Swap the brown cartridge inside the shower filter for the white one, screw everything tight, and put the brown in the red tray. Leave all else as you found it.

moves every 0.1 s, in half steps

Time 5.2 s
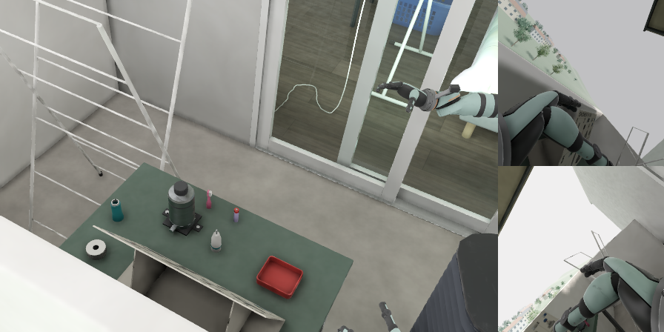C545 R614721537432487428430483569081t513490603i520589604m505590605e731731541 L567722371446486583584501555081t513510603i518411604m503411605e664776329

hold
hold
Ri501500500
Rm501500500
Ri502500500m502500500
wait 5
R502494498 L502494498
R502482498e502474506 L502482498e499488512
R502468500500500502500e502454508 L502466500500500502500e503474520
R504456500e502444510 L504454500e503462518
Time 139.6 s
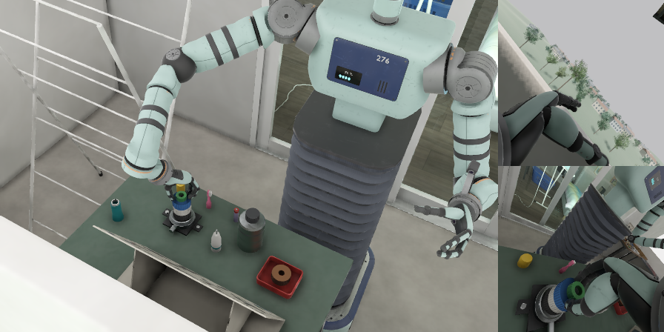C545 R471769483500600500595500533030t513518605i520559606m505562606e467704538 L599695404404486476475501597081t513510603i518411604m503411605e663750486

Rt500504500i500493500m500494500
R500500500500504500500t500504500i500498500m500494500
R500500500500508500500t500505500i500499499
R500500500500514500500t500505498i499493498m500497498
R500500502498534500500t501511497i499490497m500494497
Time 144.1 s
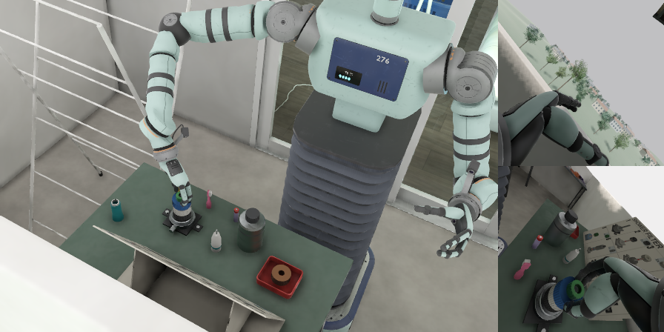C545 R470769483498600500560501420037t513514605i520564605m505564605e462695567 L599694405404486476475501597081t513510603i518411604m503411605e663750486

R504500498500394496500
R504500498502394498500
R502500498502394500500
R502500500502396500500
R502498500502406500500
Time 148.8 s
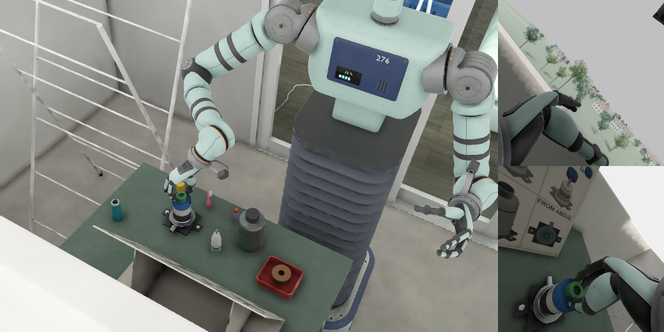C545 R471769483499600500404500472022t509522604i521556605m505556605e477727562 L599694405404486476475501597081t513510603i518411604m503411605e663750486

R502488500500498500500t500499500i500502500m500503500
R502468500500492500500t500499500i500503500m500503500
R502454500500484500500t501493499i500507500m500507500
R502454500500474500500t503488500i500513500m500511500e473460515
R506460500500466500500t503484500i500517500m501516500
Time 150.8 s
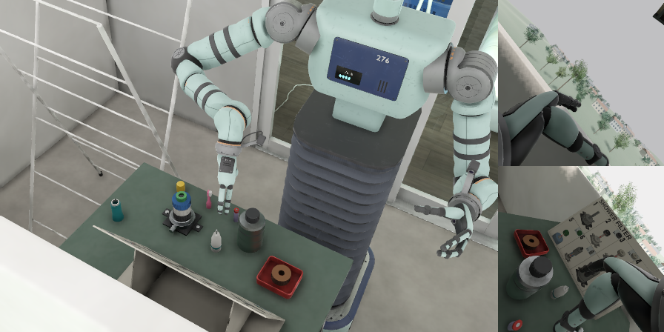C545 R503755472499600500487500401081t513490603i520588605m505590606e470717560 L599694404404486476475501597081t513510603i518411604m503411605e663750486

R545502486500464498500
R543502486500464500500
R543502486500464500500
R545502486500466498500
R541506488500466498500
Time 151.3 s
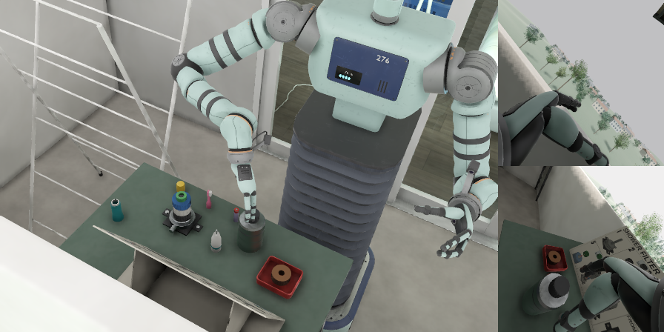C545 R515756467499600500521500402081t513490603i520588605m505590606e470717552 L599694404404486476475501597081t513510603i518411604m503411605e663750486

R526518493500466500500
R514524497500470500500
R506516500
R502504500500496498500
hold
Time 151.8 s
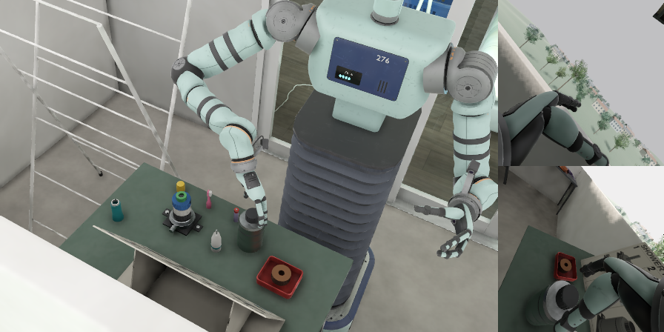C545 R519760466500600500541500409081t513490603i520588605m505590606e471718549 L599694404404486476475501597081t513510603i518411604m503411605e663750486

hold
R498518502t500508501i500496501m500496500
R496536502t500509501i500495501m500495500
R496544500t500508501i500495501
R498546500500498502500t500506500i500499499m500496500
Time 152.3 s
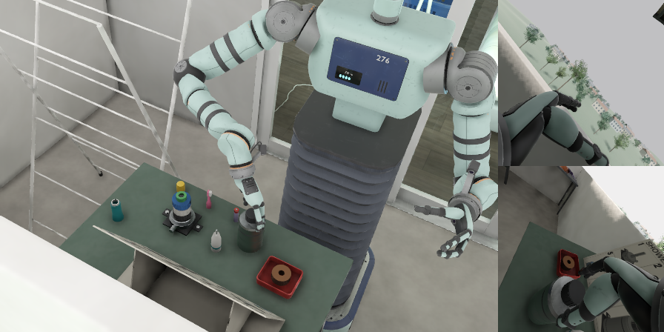C545 R518766466500600500541500409073t513498604i520581607m505585606e473720550 L599694404404486476475501597081t513510603i518411604m503411605e663750486

R502540502t500505500i500502499m500496500
R502528502t500505500i500503498m500496500
R500516502t500501500i500507498m500496500
Ri500507498m500495500
Rm500495500
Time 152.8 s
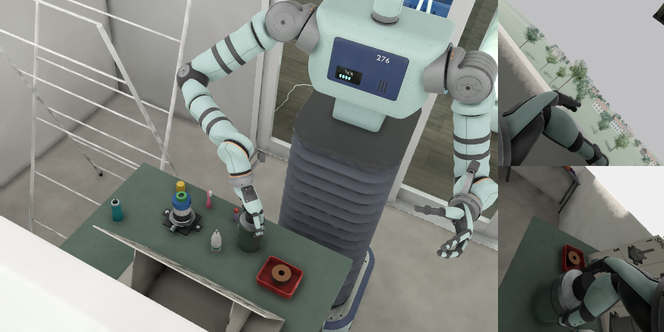C545 R518772466499600500542500409070t513499604i520583606m505580605e474723551 L599694404404486476475501597081t513510603i518411604m503411605e663750486

Rm500495500
Rt500507501i500501500m500499500
Rt500514501i500497501m500496500
R502498500t501520500i500493501m500493499
R502494500i500493502m500491500
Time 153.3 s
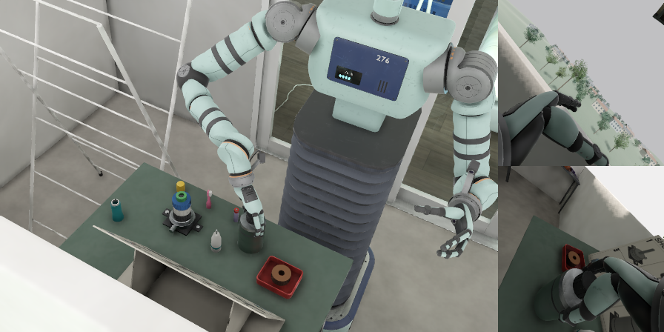C545 R518772466499600500542500409065t513503605i520582606m505580605e474723551 L599694404404486476475501597081t513510603i518411604m503411605e663750486

R500472500500496500500m500489499
R500444500500490500500m500487499
R500424500500486500500t500516499i499494501
R498414502500482498500m500488499
R486414507500480498500
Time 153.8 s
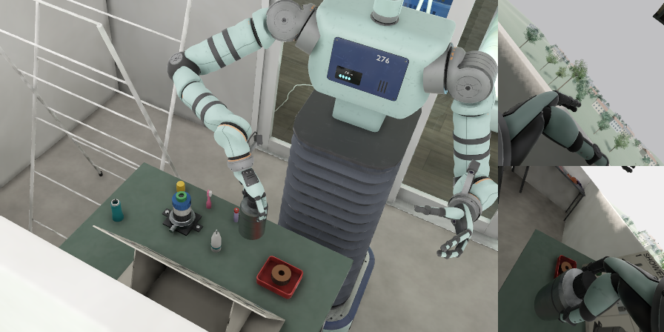C545 R518754466500600500553500415065t513503605i520582606m505579605e469713548 L599694404404486476475501597081t513510603i518411604m503411605e663750486

R467424513500480500500e474444509
R443448521500482500500
R423468528500482500500
R415476530500482500500
R415478530502482500500
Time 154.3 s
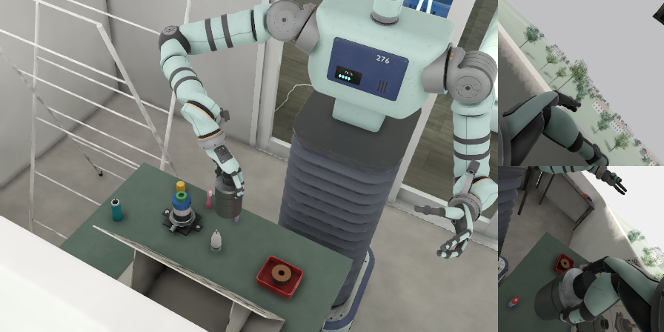C545 R499742473499600499567500426065t513503604i519582606m505579605e462699557 L599694404404486476475501597081t513510603i518411604m503411605e663750486

R415478530502482500500
R415478530500482500500
R415478530500482500500
R417482530502484500500
R427506527502482500500
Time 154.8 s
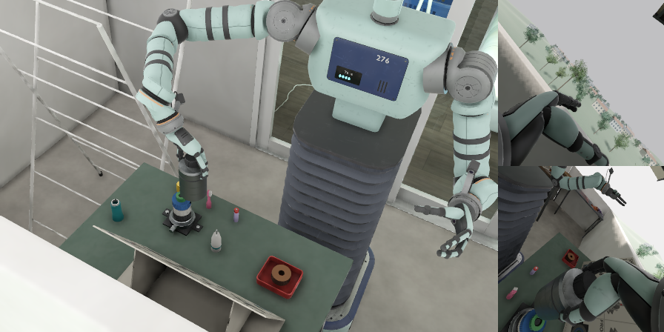C545 R476737481500600500579500438065t513503604i519582606m505579605e461692565 L599694404404486476475501597081t513510603i518411604m503411605e663750486

R443534521500480502500
R469564513500480502500t499517500i500497501
R490584504502482500500
R500582500500484502500
R502568500500486502500
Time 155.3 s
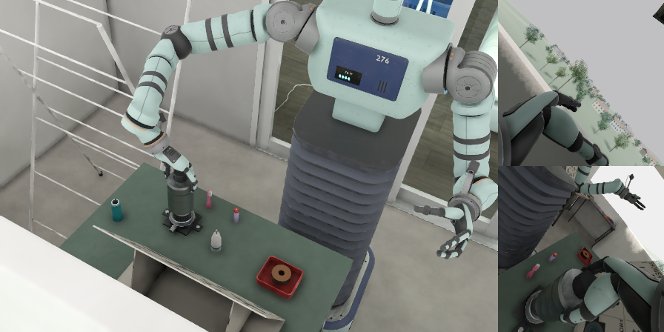C545 R470756483500600500588500453066t512503605i520583606m505579605e463701561 L599695404404486476475501597081t513510603i518411604m503411605e663750486

R502552502500490502500
R502536502500494502500
R502518502
hold
hold
hold
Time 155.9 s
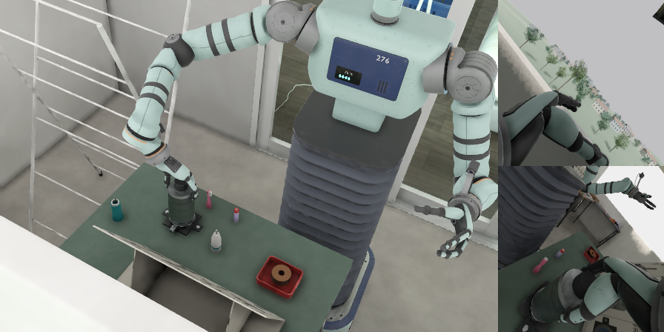C545 R470763483499600500590500457066t512503605i520583606m505579605e465706559 L599694404404486476475501597081t513510603i518411604m503411605e663750486

R500500502500490500500
R500500502500480498500
R502500500500478498500
R502500500500480500500
R502504500500488502500
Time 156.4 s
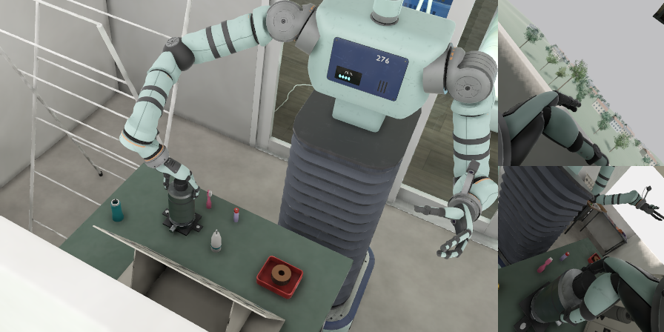C545 R470763483500600500596500471066t512503605i520583606m505579605e465707555 L599695404404486476475501597081t513510603i518411604m503411605e663750486

R502506500
R502508502
R502510502500500500500
R502508500
R502506500
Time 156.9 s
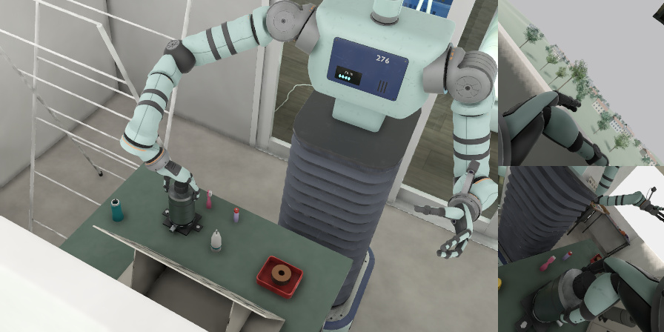C545 R470766483500600500596500473066t512503605i520583606m505579605e466708554 L599694404404486476475501597081t513510603i518411604m503411605e663750486

R502504502500508500500t502517499
R502502502500520500500
R502502502500534500500
R502502502500548500500
R502504502500564500500
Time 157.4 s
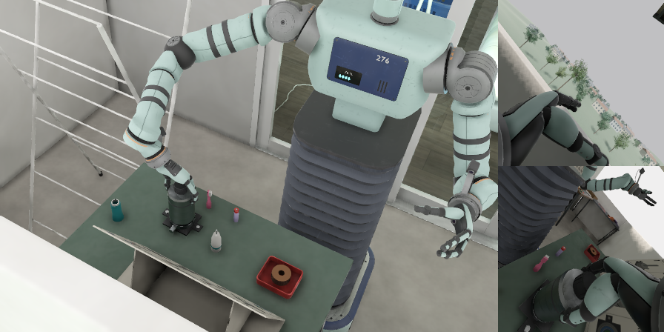C545 R470766483500600500587500450066t512502604i520582606m505579605e465708560 L599695404404486476475501597081t513510603i518411604m503411605e663750486

R502502502500578500500
R502502502498588500500i499496501m501490500
R502504502498592500500
R502502502500594500500e500480540
R504504502500592500500
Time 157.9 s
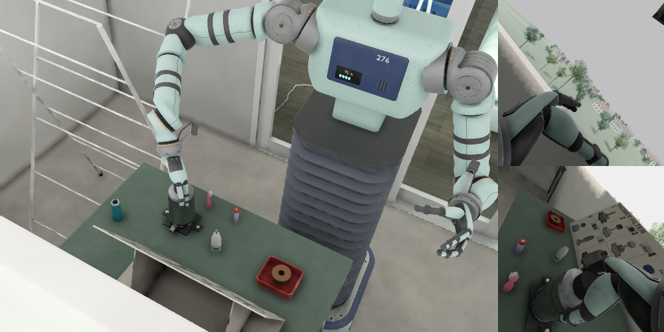C545 R470766483500600501521501402066t512502604i520582606m506579605e465703574 L599694405404486476475501597081t513510603i518411604m503411605e663750486

R504504500498592500500
R504502498498594500500
R502502498500594502500
R500502498500594502500e539584474
R500502498500596502500
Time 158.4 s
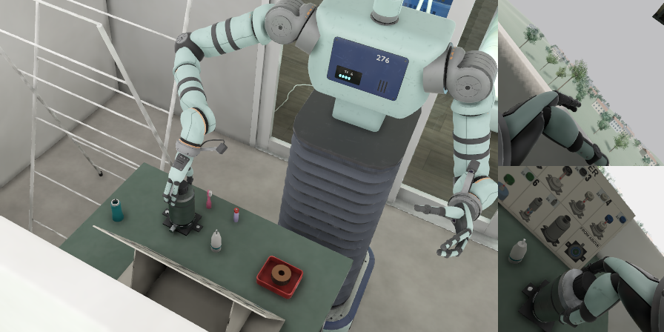C545 R471766483501600500438500422066t512502604i520582607m506578605e472718575 L599694405404486476475501597081t513510603i518411604m503411605e663750486

R500502498500594502500
R500502498500588502500
R500502498502578502500t503519500i499498501m499491500
R500502498502548502500
hold
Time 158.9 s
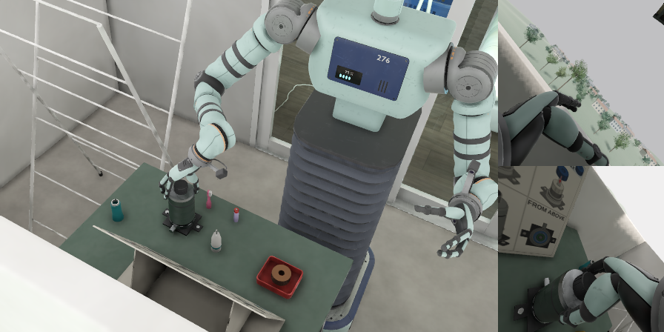C545 R471766483500600500402500482066t512501604i519582607m505578606e486737561 L599694404404486476475501597081t513510603i518411604m503411605e663750486

hold
hold
R486502493500498500500t503514500m501493499
R477500485500494500500t501505500i500499500m500498500
R479500477500490500500t500502500i500502499m500502500
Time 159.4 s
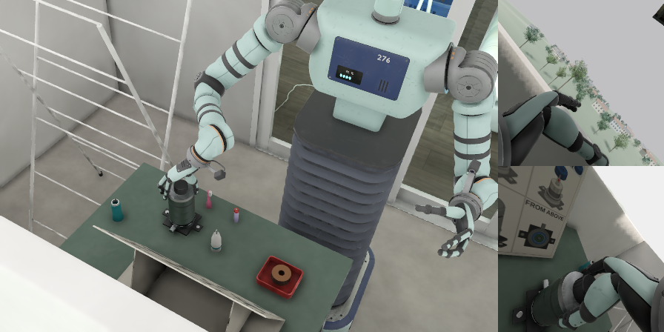C545 R470766482500600500402500481068t513496604i519579607m505575605e485736560 L599694405404486476475501597081t513510603i518411604m503411605e663750486

R481500469500486500500t499503501i500505499m500505501
R476502461500482500500t497504500m500505500e473474481
R468502458500478500500t496504501m500504500e469468479
R459500468500476500500m500504500e470466489
R453500482500476500500t492505501
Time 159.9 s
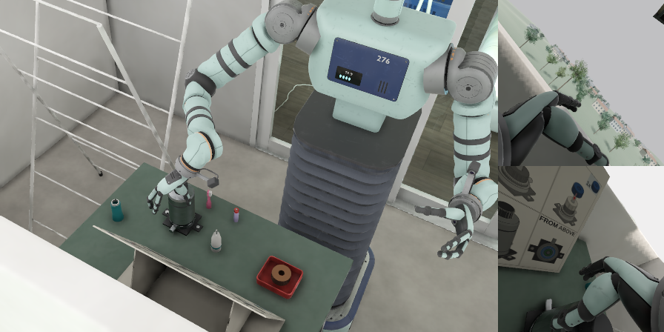C545 R464766471500600500407501464077t519493604i519583606m505581606e479729554 L599695404404486476475501597081t513510603i518411604m503411605e663750486

R450500502498476502500t490506501
R453502520498476500500t487504500i500499500
R466504538500476500500t485501500i500497501
R486502547500476502500t486496498i500496501
R510502548498476500500t491492498
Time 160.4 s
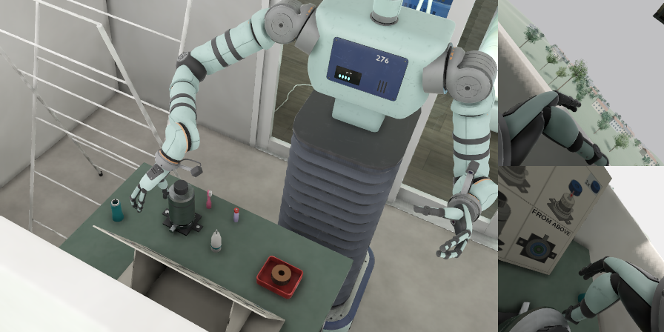C545 R453767476500600500416500446066t507504605i519581607m505583606e473721564 L598695404404486476475501597081t513510603i518411604m503411605e663750486

R530500541498476500500t496492498
R545500528500476500500t501492499
R553500514500478500500t504493499
R556502493500478500500t508494500
R555500473500478498500t510497500
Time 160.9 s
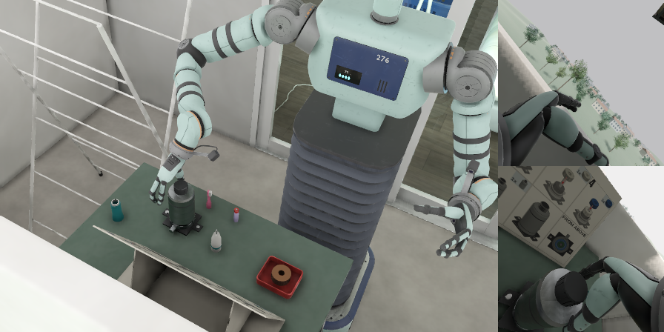C545 R465767482499600500431499428077t501492602i519579607m505583606e473719573 L599694405404486476475502597081t513510603i518411604m503411605e663750486

R544500454500480498500t512501502
R527500441500480500500t513506503
R503500438500478500500t508511503
R483502443500478500500t502513503
R466502458500478500500t496513502
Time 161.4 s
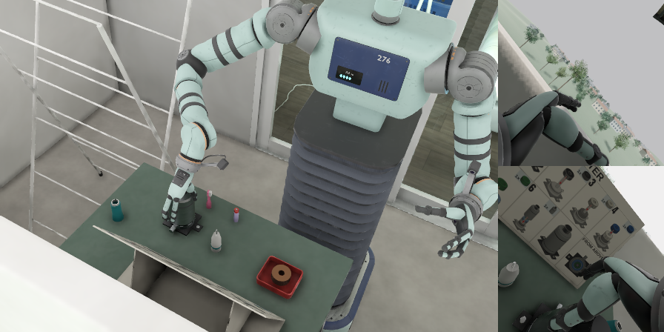C545 R471767468500600500447500415076t521492603i519579607m505583606e472721562 L599695404404486475475501597081t513510603i518411604m503411605e663750486

R457502476500478500500t494510501
R452502500500478500500t492506500
R455500518500476500500t490500500
R468502535498476502500t488495500
R486502547498478500500t490491499
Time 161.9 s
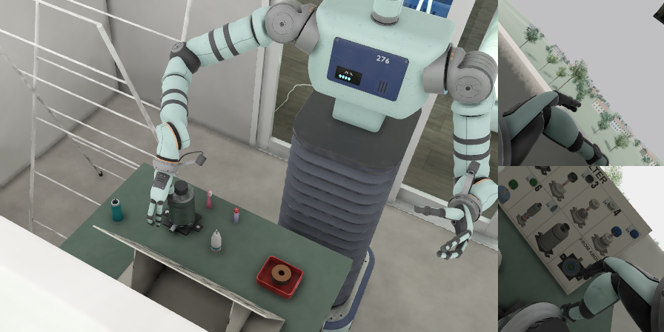C545 R460766468500600500466500406060t513509605i519579607m505583606e468714564 L599695404404486476475501597081t513510603i518411604m503411605e663750486

R508502554500478500500t494488499
R528502551500478500500t499487498
R546502536500478500500t503488499
R557500519500478500500t507491499
R562500499500480498500t510497501
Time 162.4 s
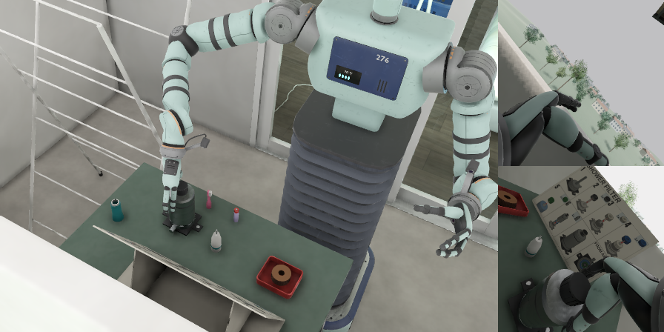C545 R468767480499600500488500401079t503490602i519579607m505583606e467709574 L598694405404486476475502597081t513510603i518411604m503411605e663750486

R561500481500480498500t511502502
R548500462500478500500t510507503
R530500447500478500500t506510503
R511500442500478500500t500512502
R490502448500478500500t495513502
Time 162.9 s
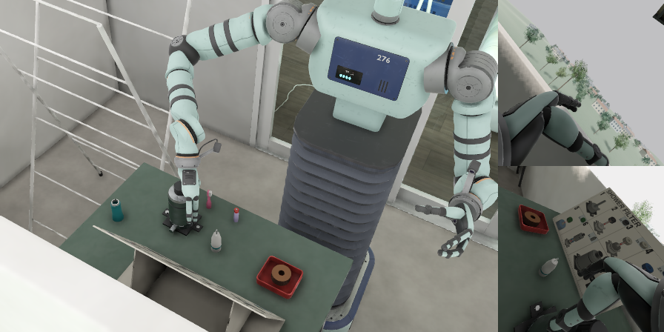C545 R479767470500600500508500400077t522491603i519579607m505583606e467712564 L599694404404486475475501597081t513510603i518411604m503411605e663750486

R472502463500478500500t493509501
R457502478500476500500t490504501
R452504500500476500500t489498500
R455504520498476500500t487494499
R466504538498478500500t490489498
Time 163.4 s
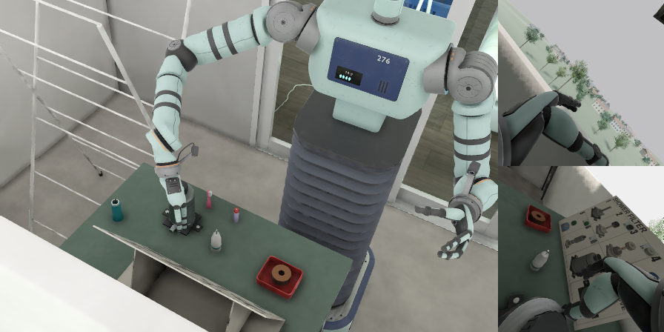C545 R470767465500600500529500404059t511509605i519579607m505583606e466710558 L599695404404486475475501597081t513510603i518411604m503411605e663750486

R480504553500478500500t495486498
R493504562500478500500t500483498
R509502560500480500500t505487499
R518500551500486500500t508492500
R518500539500490500500t507498501
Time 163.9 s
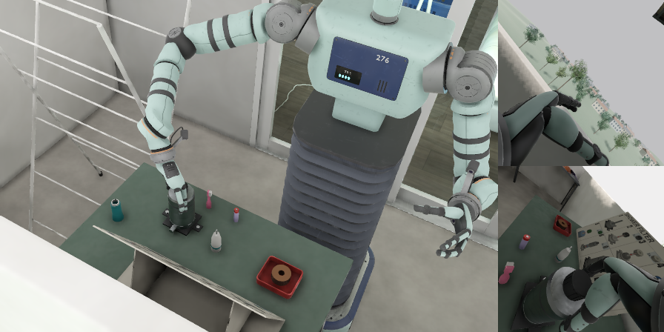C545 R469767480500600500546500411076t508493603i519579607m505583606e466706569 L599694405404486476475501597081t513510603i518411604m503411605e663750486

R513500521500494500500i501502499m500501499
Rt503502501i501502499
hold
Rm500501500
Rt501505501i501501499m501497500
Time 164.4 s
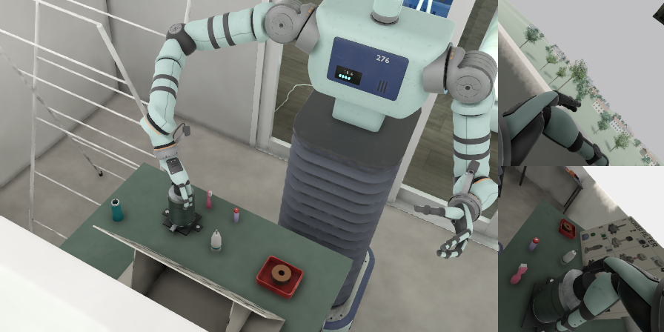C545 R471767483500600500549500413077t512493604i519582606m505584605e466706572 L599694404404486476475501597081t513510603i518411604m503411605e663750486

Rt500507500i501498499m501495500
hold
Rt500505500i500496500m500495500
R500500502500502500500t500500501i500495500m500495500
Rt500503500i500499500m500499500
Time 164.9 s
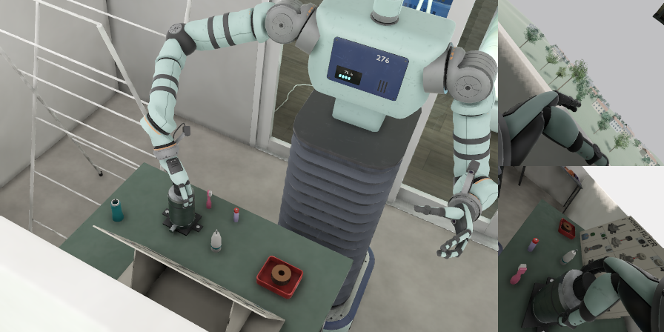C545 R471767483500600500548500412068t513499605i520579605m505579605e466706572 L599694404404486476475501597081t513510603i518411604m503411605e663750486

R500502502500504500500t500513501i499495501m500496500
R500502502500508500500t501523499i499491501m500491499
R500500500500514500500t502528498i499486501m500487499
R500502500500534500500
R500502500500558500500m499487499
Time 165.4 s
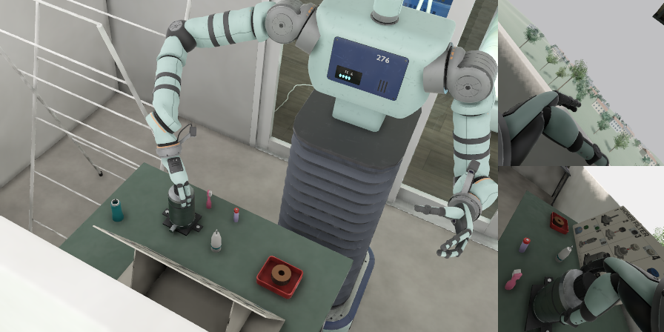C545 R471767483500600500529500404064t510502604i522578606m507579605e466704573 L599694405404486476475501597081t513510603i518411604m503411605e663750486

R500502500502578500500t505526498i497487500
R500502500500588500500t506526498
R498500500498576500500t510526498m498486499
R500500500498556500500t514525498
R502500498500540502500t518525498i496486500
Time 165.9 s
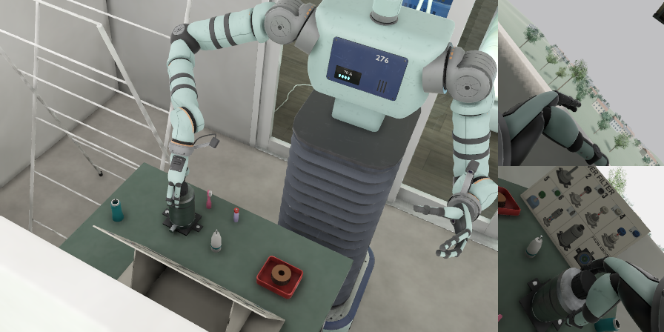C545 R469768483500600500467500406059t502505604i521578605m505576605e468709577 L598694405404486476475501597081t513510603i518411604m503411605e663750486

R506500498500530500500t520524498
R510500498500520500500t521524498
Rt522524498
Rt524524498i496486500m499490499
hold
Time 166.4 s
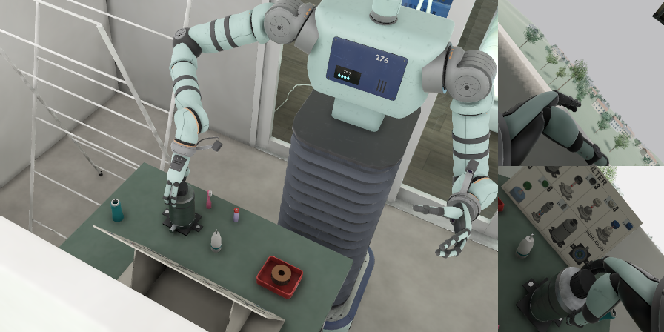C545 R469768483499600499458499409058t502506603i521577605m505575605e470712577 L598694405404486476475502597081t513510603i518411604m503411605e663750486

R504498500500500500500
hold
hold
Rm499494499
R512500495
Rt516523498i498486500
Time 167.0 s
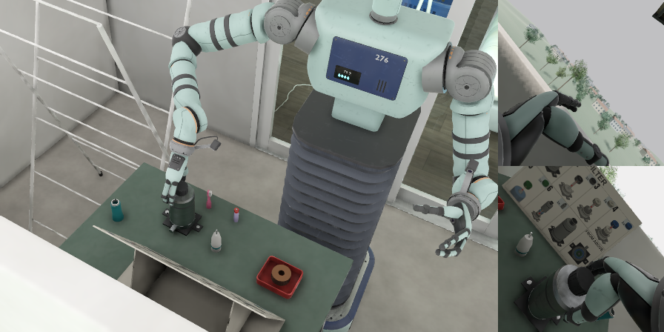C545 R468767484499600500459499409056t507506604i518577605m503572605e470712578 L598694405404486476475502597081t513510603i518411604m503411605e663750486

R516500493500504498500t509511501i499493501m500498500
R518500491500506498500t501500500i501500500m501500500
R518498493t501499500i501501500m501501500
R516496495500502498500t503499500i501502500m501502500
R512480497t504500501i500502500m501501500
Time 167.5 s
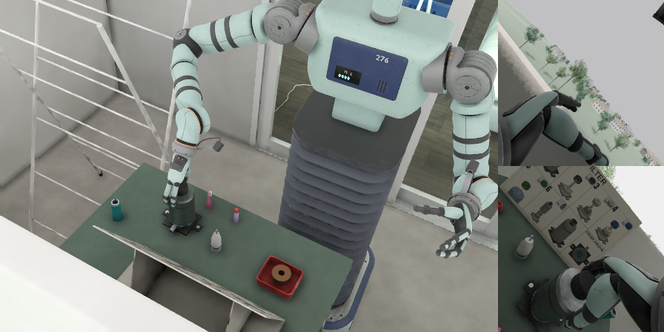C545 R470767483500600500457500410064t503501603i518579605m503576605e470713577 L598694405404486476475501597081t513510603i518411604m503411605e663750486

R506458498t504500501i500503500m501501500
R502442500496494504500t505493501i501508500m502508500
R502434502489488512500t505488499m502514500
R504436504485486517500t505490499i501506499m501511500
R504444504483484519500
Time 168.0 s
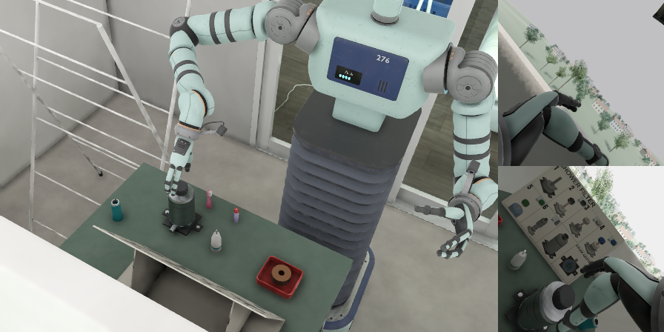C545 R471752483492599492463490407081t510491604i519588604m505588606e467704580 L599694404404486476475501597081t513510603i518411604m503411605e663750486

R502450504481482519500i501501500
R502452504481482519500t501499500
R502452504481482519500
R502456502481484517500m501500500
R502470502487488511500
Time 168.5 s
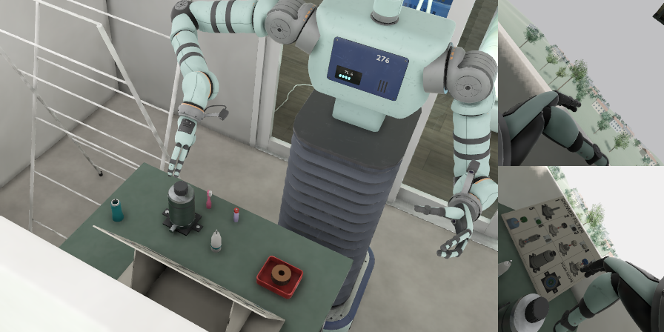C545 R471737483477593472483468407081t512489603i520589604m505589605e468697589 L599694405404486476475501597081t513510603i518411604m503411605e663750486

R502488502
hold
hold
hold
hold
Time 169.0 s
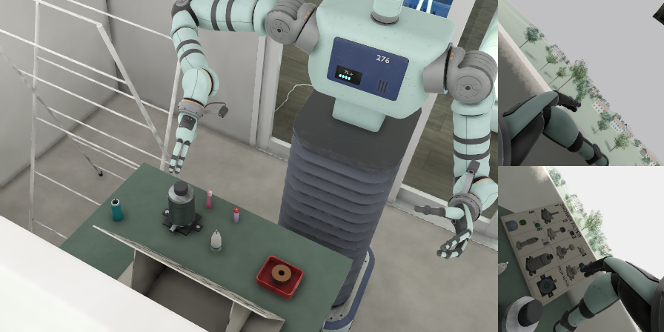C545 R471736483476592470486466407081t512489603i520589604m506589605e468696590 L599694404404486476475501597081t513510603i518411604m503411605e663750486

hold
hold
hold
hold
